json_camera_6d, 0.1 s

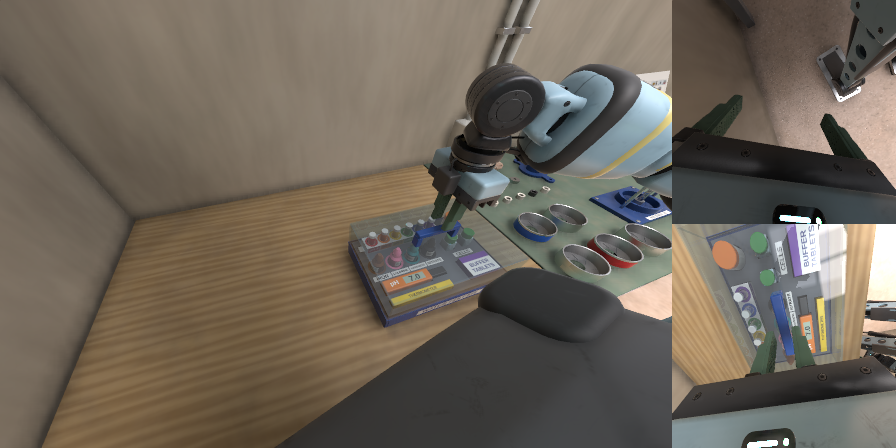R 207 -11 432, 0 70 72, 31 68 -66, 23. L -194 881 423, -14 44 89, 96 28 1, 110. Base. Camera 1269, 0 -70 -71
{"right": {"position": [0.207, -0.011, 0.432], "rotation": [0.949, -0.224, 0.222, 0.315, 0.681, -0.661], "gripper": 0.023}, "left": {"position": [-0.194, 0.881, 0.423], "rotation": [0.245, -0.851, 0.465, 0.959, 0.283, 0.010], "gripper": 0.110}, "base": [0.000, 0.000, 0.000]}

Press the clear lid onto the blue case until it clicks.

{"right": {"position": [0.204, -0.037, 0.394], "rotation": [0.949, -0.225, 0.221, 0.315, 0.680, -0.662], "gripper": 0.023}, "left": {"position": [-0.193, 0.881, 0.424], "rotation": [0.245, -0.851, 0.465, 0.959, 0.282, 0.010], "gripper": 0.110}, "base": [0.000, 0.000, 0.000]}
